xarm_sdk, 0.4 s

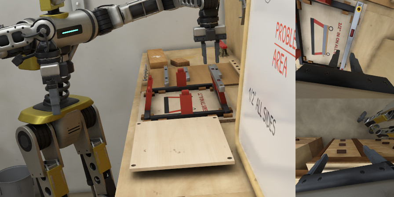R 359 -301 158, -1 0 -100, -77 64 1, 110. L 500 299 159, 0 0 -100, 80 60 0, 32. Base. Camera 1305 -1032 492, -62 73 -28, 78 62 -10
right.set_servo_cartesian([359.1, -301.4, 157.7, 179.6, 0.0, -129.9])
right.set_gripper_position(850)
left.set_servo_cartesian([500.1, 298.5, 158.5, 179.8, 0.0, 127.0])
left.set_gripper_position(245)
base.move(0.0, 0.0, 0.0)

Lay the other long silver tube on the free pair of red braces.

right.set_servo_cartesian([358.9, -301.0, 157.8, 179.7, -0.1, -129.9])
left.set_servo_cartesian([410.5, 351.3, 142.4, 179.8, 0.0, 127.0])
left.set_gripper_position(268)
